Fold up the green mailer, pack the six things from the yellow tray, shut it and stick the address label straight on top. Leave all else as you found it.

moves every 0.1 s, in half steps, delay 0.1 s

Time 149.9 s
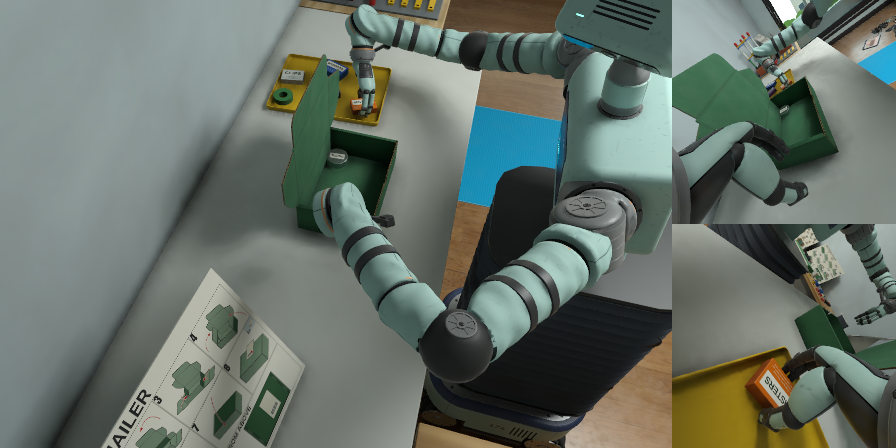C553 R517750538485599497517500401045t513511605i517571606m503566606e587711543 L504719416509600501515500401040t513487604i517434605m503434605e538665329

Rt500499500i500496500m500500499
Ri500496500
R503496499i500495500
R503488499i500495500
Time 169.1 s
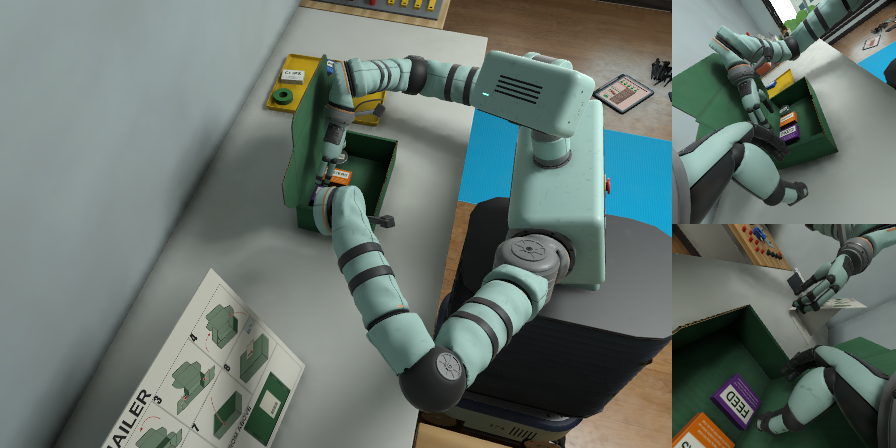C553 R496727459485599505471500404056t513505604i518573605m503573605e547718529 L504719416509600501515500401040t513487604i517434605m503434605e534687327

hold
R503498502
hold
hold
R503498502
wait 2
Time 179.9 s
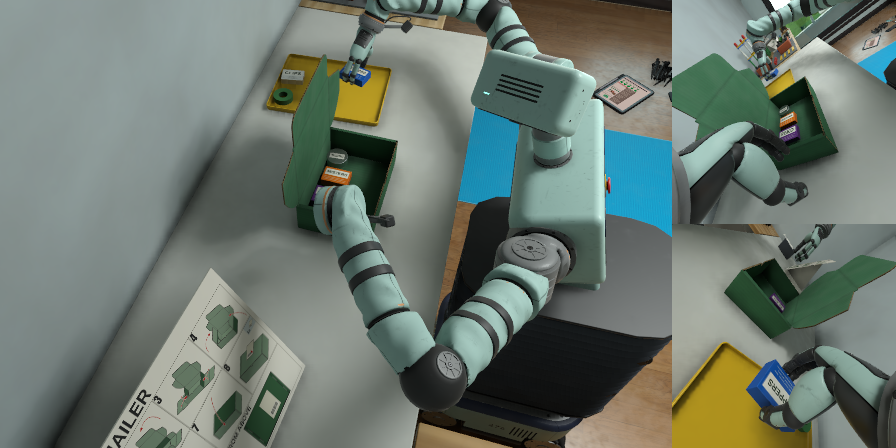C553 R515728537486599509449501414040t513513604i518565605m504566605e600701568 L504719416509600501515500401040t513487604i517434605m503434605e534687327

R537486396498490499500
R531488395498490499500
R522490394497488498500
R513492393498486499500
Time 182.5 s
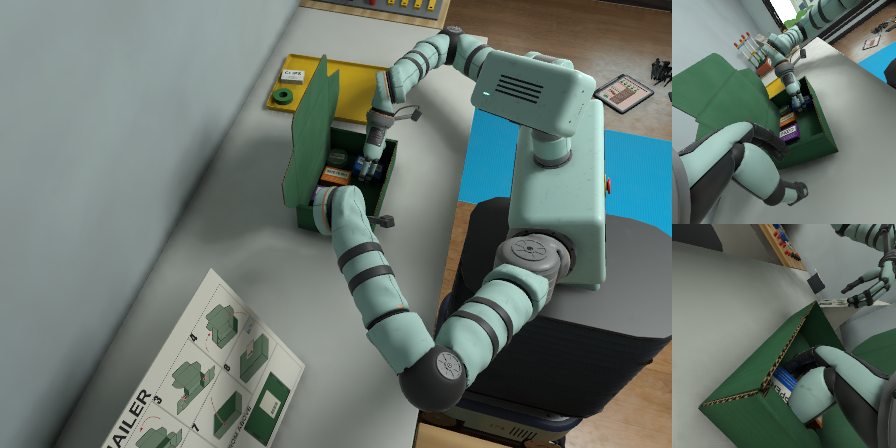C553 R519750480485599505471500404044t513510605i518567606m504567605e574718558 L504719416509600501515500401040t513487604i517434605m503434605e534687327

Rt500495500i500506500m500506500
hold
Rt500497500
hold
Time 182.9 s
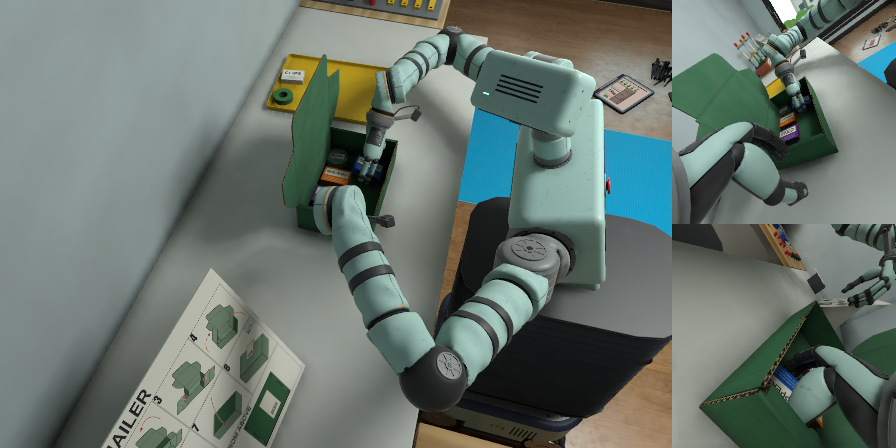C553 R519750480485599505471500404053t513506605i518572606m504572605e574718558 L504719416509600501515500401040t513487604i517434605m503434605e534687327

R502496501
R502482501
R502466501
R503450499
R503436499
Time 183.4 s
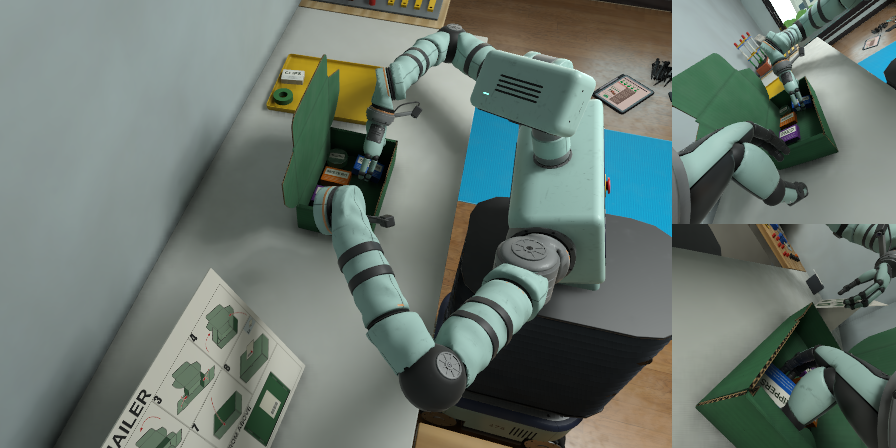C553 R519745480485599505471500404055t513505605i518573606m504573605e573714558 L504719416509600501515500401040t513487604i517434605m503434605e534687327

R503428499
R502426501
R502440501
R501458498
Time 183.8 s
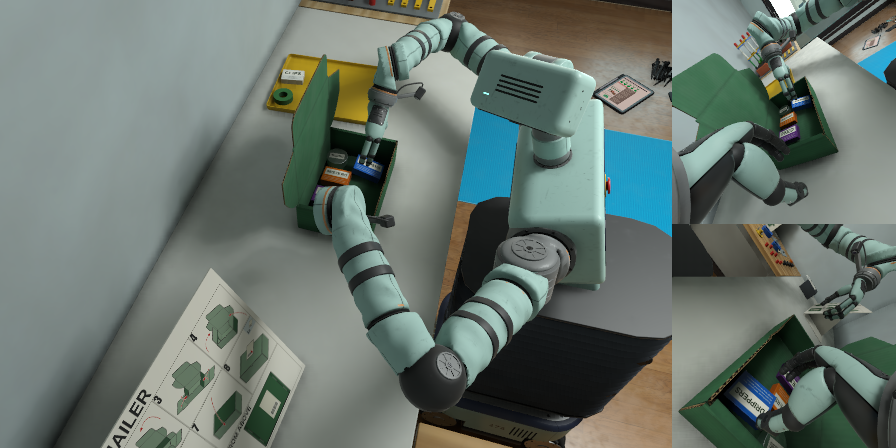C553 R519732480485599505471500404055t513505605i518573606m504573605e572707557 L504719416509600501515500401040t513487604i517434605m503434605e534687327

R500478500
R502492501
hold
hold
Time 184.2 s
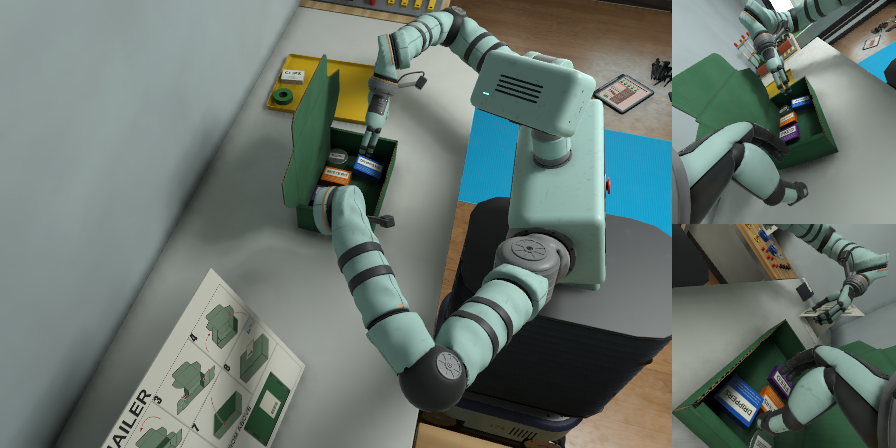C553 R519727480485599505471500404055t513505605i518573606m504573605e571704557 L504719416509600501515500401040t513487604i517434605m503434605e534687327

hold
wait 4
R506496525502500504500t500494500i500506500m500506500
R509496550504500509500t500492500i500508500m500508500
R513496576503500514500
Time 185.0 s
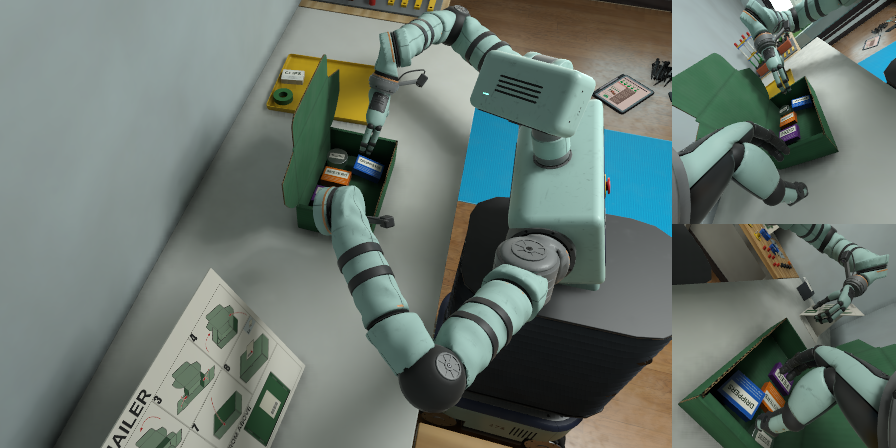C553 R520726483483598506471501404060t513503605i518576606m504576605e573704558 L504719416509600501515500401040t513487604i517434605m503434605e534687327

R514496593505502515500
R512498601505502515500
R503498603505502515500
R491498600505502515500
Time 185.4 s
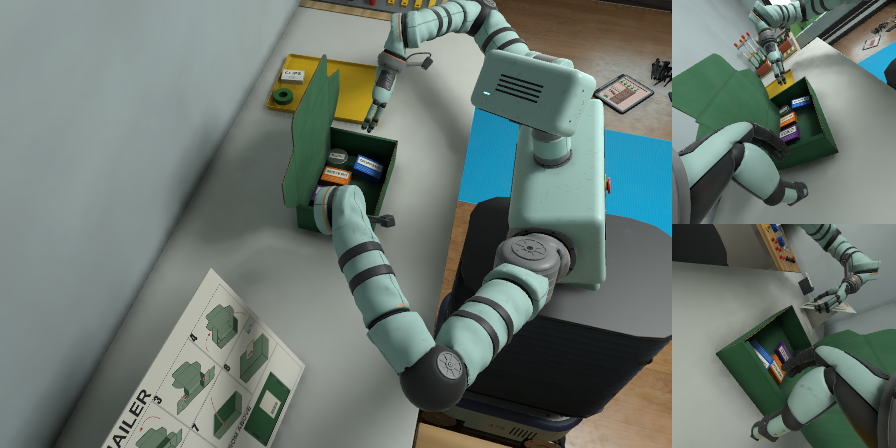C553 R521726507470595509470499405071t513497605i518581606m504581605e595703567 L504719416509600501515500401040t513487604i517434605m503434605e534687327

R476500598506500513500
R460502593507500511500
R448504586505502510500
R438504579505502510500
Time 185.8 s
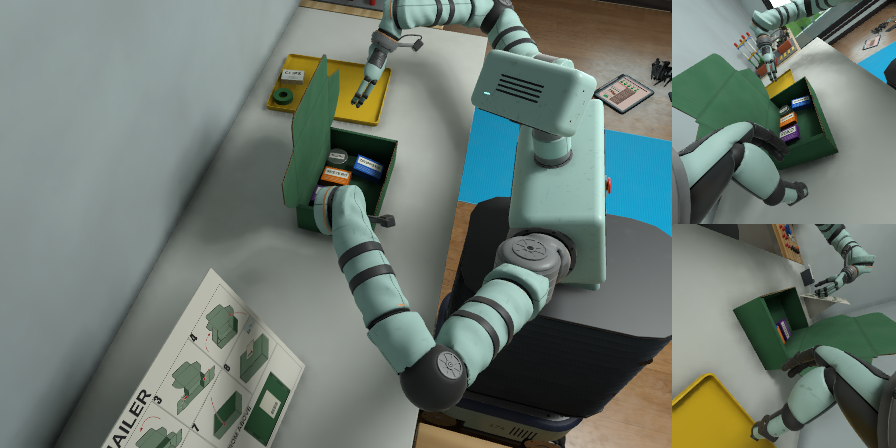C553 R514727525463592512470500405071t513497605i518581606m504581605e601704569 L504719416509600501515500401040t513487604i517434605m503434605e534687327

R434506574504502509500e460524492
R431506571504502509500
R429504571504502509500
R427504570504502509500
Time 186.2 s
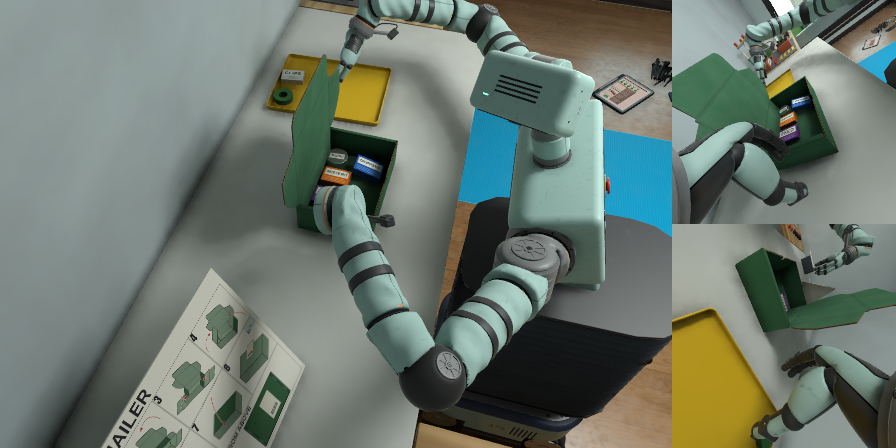C553 R499728542457589514469500405071t513497605i518581606m504581605e593709567 L504719416509600501515500401040t513487604i517434605m503434605e534687327

R428504569505502508500
R428502569506502509500
R428504569505502510500
R431510563504502509500
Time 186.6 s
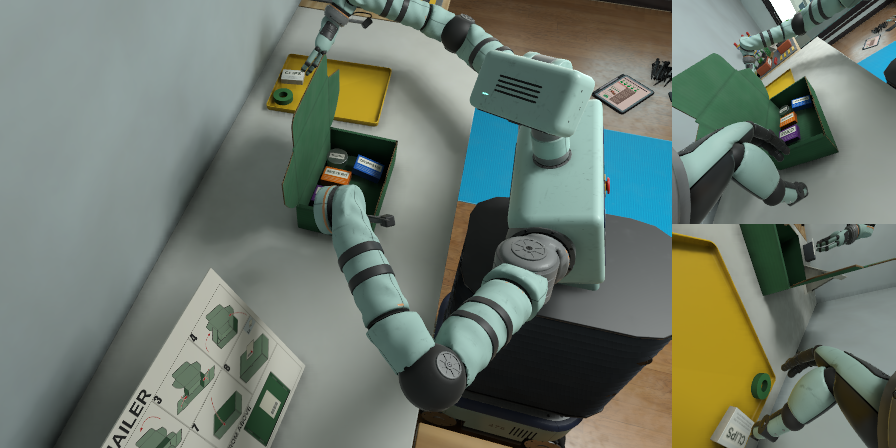C553 R483730558452586516469500405071t513497605i518581606m504581605e579712561 L504719416509600501515500401040t513487604i517434605m503434605e534687327

R438516556505502508500
R464526532
R489530507
R500518500
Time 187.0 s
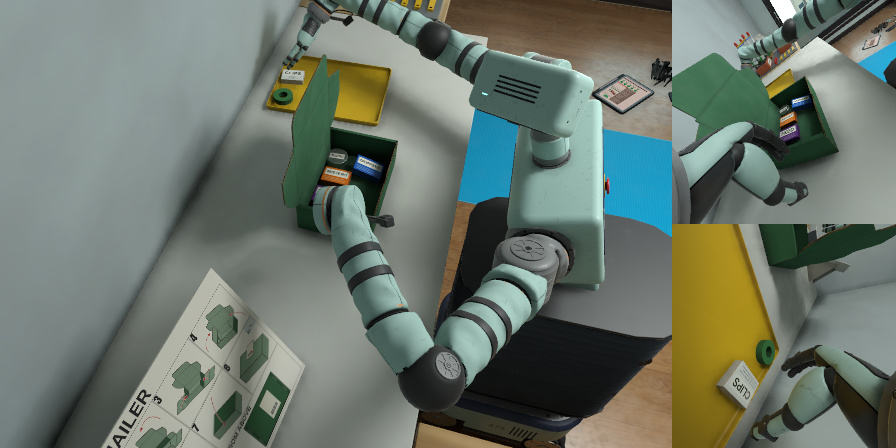C553 R472736569449584517468500405071t513497605i518581606m504581605e562710550 L504719416509600501515500401040t513487604i517434605m503434605e534687327

R502504497
hold
hold
hold
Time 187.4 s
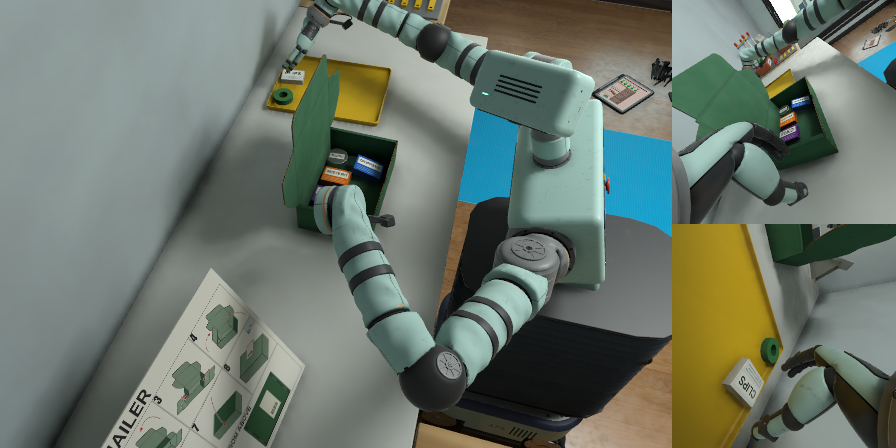C553 R471737569449584518468500405071t513497605i518581606m504581605e562710550 L504719416509600501515500401040t513487604i517434605m503434605e534687327

hold
R505496496
R506496494
hold
hold
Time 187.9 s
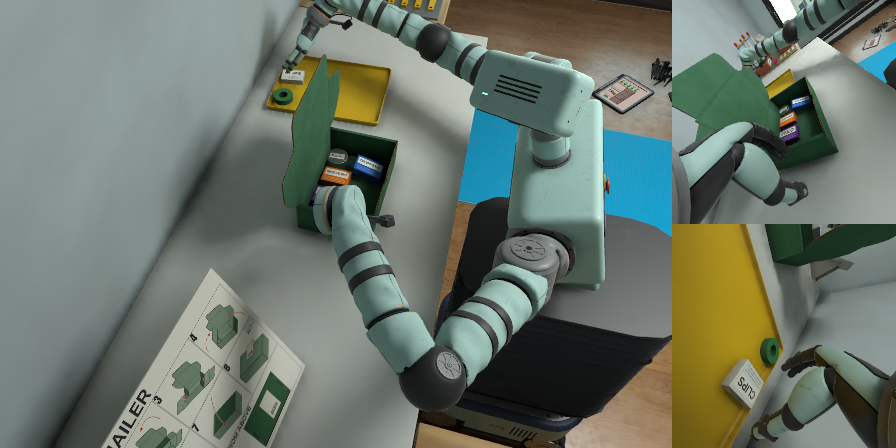C553 R471737568449584518468500405071t513497605i518581606m504581605e563711550 L504719416509600501515500401040t513487604i517434605m503434605e534687327

hold
R505514491501498503500t500505500i500496500m500495500
R506536487501496505500
R505548491i500496500m500495500
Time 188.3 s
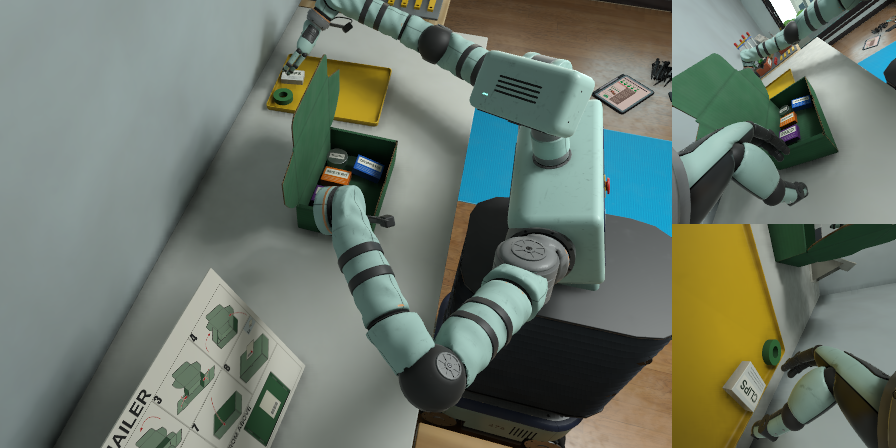C553 R472740567447583518469500405067t513500605i518579606m504579605e564712551 L504719416509600501515500401040t513487604i517434605m503434605e534687327

R505548496t500504500i500496500m500495500
R504534498t500504500i500496500m500495500
R504518498t500504500i500496500m500495500
R504506498t500504500i500496500m500495500
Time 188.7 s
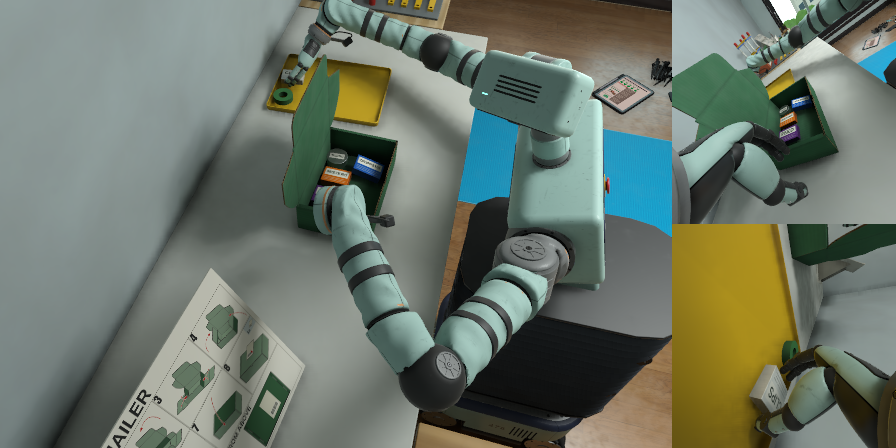C553 R472749567446583517469500405056t513504605i518574606m504573605e566719552 L504719416509600501515500401040t513487604i517434605m503434605e534687327

Rt500504500i500496500m500495500
R504498498t500504500i500496500m500495500
Rt500504500i500496500m500495500
Rt500504500i500495500m500495500
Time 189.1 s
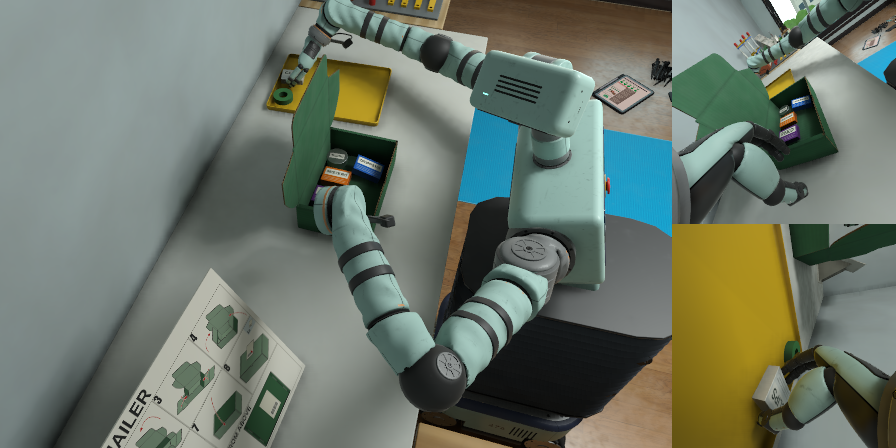C553 R472750567446583517469500405047t513509605i518570606m504567605e566719552 L504719416509600501515500401040t513487604i517434605m503434605e534687327

Rt500504500m500495500
Rt500499500i500495500m499500500
Ri500495500m500501500
Ri500495500
